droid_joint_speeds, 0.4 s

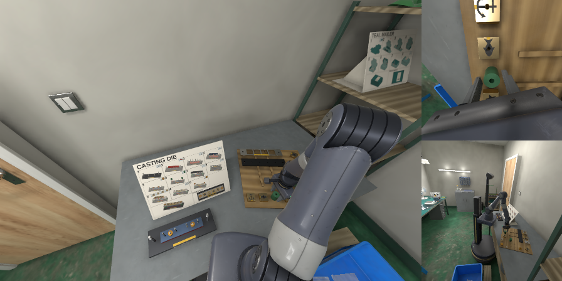R joints 20 42 110 0 28 -133, 390 -122 46, 0 0 -100, 92 39 0, 46. Torso joints 536. Base. Head 9 45. Camera 22 165 765, 70 11 -71, 16 -99 0

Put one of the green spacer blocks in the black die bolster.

[0.00, 0.04, -0.01, 0.00, -0.03, 0.00, 0.58, 0.000, 0.000, 0.000, 0.000, 0.00, 0.00]
